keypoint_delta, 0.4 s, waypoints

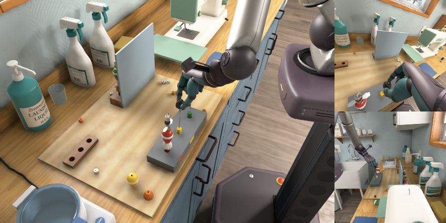R 43 558 614, -32 94 -10, -30 0 95, 10, tips 15 28 124, 15 62 126, 6 44 67, -10 41 60, -22 40 54. Base. Camera 1608, 0 70 72, 100 0 0

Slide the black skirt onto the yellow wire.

R500580500497499510503499490t501506499i501495499m500500500r500500500l500500500 B500500500
